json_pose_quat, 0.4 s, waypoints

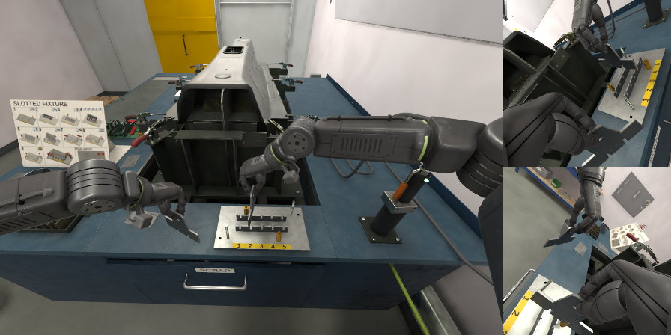R 490 0 952, 1 2 -100, 23 97 2, 0, tips 12 32 105, 20 44 106, 4 45 105, -9 36 47, -18 35 43. L 426 187 937, 0 0 -100, -86 50 0, 0, tips 14 -33 105, 20 -45 106, 6 -45 106, -9 -36 47, -18 -35 43. Base. Head 0 40. Camera 139 1 1331, 76 0 -65, 0 -100 0
{"right": {"position": [0.490, 0.000, 0.952], "rotation": [0.003, 0.118, 0.993, 0.009], "gripper": 0.000, "thumb": [0.012, 0.032, 0.105], "index": [0.020, 0.044, 0.106], "middle": [0.004, 0.045, 0.105], "ring": [-0.009, 0.036, 0.047], "little": [-0.018, 0.035, 0.043]}, "left": {"position": [0.426, 0.187, 0.937], "rotation": [0.000, -0.498, 0.867, 0.002], "gripper": 0.000, "thumb": [0.014, -0.033, 0.105], "index": [0.020, -0.045, 0.106], "middle": [0.006, -0.045, 0.106], "ring": [-0.009, -0.036, 0.047], "little": [-0.018, -0.035, 0.043]}, "base": [0.000, 0.000, 0.000], "head": [0.001, 0.700]}

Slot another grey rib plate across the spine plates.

{"right": {"position": [0.503, 0.039, 0.908], "rotation": [0.007, 0.035, 0.999, 0.016], "thumb": [0.015, 0.051, 0.097], "index": [0.017, 0.034, 0.102], "middle": [0.004, 0.038, 0.101]}, "left": {"position": [0.426, 0.188, 0.938], "thumb": [0.016, -0.052, 0.097], "index": [0.018, -0.036, 0.103], "middle": [0.004, -0.037, 0.102], "ring": [-0.009, -0.035, 0.047]}, "head": [0.003, 0.699]}
